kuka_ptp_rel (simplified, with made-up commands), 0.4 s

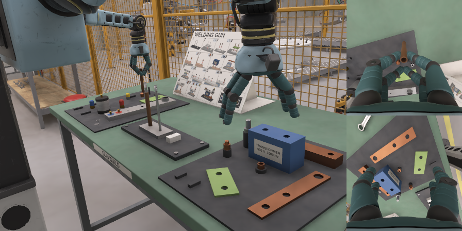R joints 51 99 -64 128 -93 77 63, 336 -383 166, 0 0 -100, -85 53 0, 112, tips 19 -66 131, 19 66 131, -19 66 131, -19 -66 131. L joints 74 48 -84 41 -93 79 -23, 559 487 100, 0 0 -100, 96 -27 0, 7, tips 19 11 131, 19 -12 131, -19 -7 130, -19 4 130. Torso joints 805. Base. Camera -129 -778 381, 52 79 -33, 81 -58 -9

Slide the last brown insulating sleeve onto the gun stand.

R: PTP_REL {A1 0.00, A2 0.05, A3 -0.02, A4 0.01, A5 0.01, A6 -0.04, A7 -0.03}
L: PTP_REL {A1 7.52, A2 4.72, A3 0.81, A4 8.47, A5 -1.29, A6 8.70, A7 3.81}
L: GRIP(0.0)
